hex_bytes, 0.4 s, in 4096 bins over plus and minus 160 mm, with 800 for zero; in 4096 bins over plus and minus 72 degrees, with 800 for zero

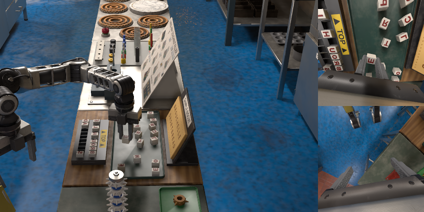R -385 790 1002, 0 100 0, 62 0 78, 110. L -106 945 1385, 1 100 1, 97 -1 -25, 25. Base. Camera 1020, 1 51 86, 100 -2 0

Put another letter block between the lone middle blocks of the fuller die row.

8008008008008008000009BB3F780A80C7FF6FCFFF800800800
